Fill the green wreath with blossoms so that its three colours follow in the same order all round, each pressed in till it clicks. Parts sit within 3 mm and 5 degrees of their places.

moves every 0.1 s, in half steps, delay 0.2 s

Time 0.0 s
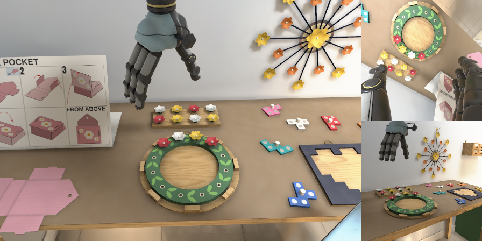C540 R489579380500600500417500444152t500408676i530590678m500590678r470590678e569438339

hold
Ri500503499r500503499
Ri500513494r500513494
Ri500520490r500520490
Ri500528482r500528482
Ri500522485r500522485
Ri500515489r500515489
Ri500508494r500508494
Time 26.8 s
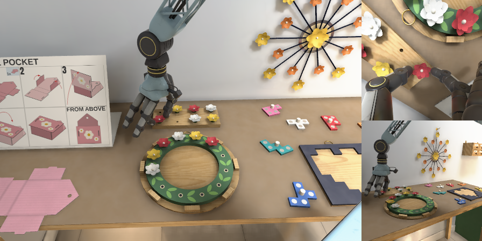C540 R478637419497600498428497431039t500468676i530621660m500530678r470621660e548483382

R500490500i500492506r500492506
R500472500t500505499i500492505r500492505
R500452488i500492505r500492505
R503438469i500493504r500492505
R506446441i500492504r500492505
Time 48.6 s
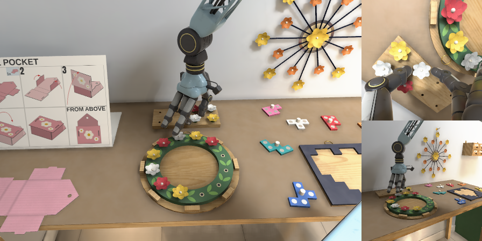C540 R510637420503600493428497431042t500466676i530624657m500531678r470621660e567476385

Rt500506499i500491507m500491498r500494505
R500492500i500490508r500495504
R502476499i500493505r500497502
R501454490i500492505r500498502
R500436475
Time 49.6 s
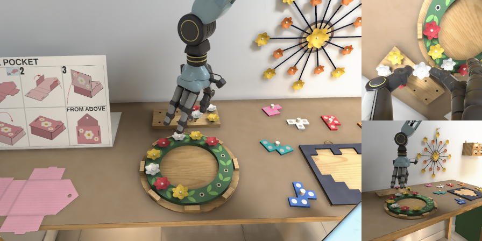C540 R511625407502600493428497430040t500467676i530604672m500530678r470605672e569464376

R501500396
R501500396i500497501
R501500396
R500500394
R501500396
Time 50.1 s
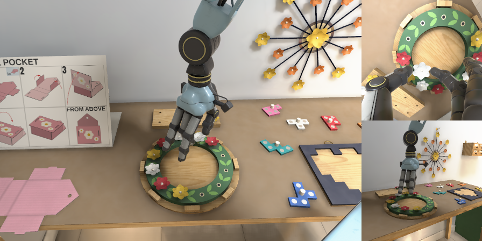C540 R511625379503600494428497431040t500467676i530599674m500530678r470604673e563455364

R503500395
R501500396
R500506403
R500520419
R502530446
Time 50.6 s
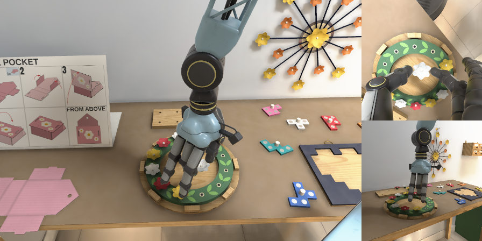C540 R511625352502600494428497431039t500467676i530598675m500530678r470604673e555449351

R500530475
R499520494
hold
hold
hold
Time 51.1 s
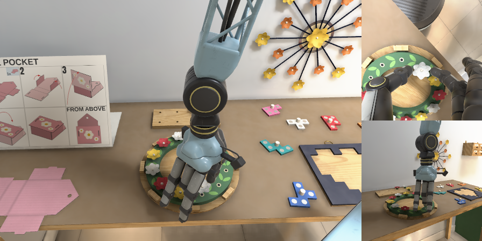C540 R512631342503600493428497431040t500467676i530598675m500530678r470604673e545451346

R500502500
R499508498
R501512497
R501510497
R500508500
R500506500
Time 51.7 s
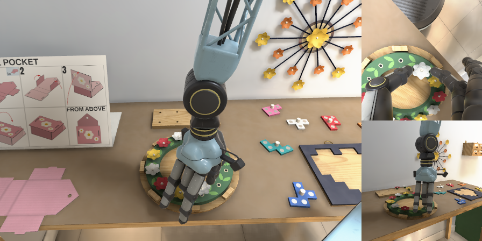C540 R511632342503600493428497431040t500467676i530598675m500530678r470604673e543452346

R500506500
R500504500
R500504500
R500506500
R500508500
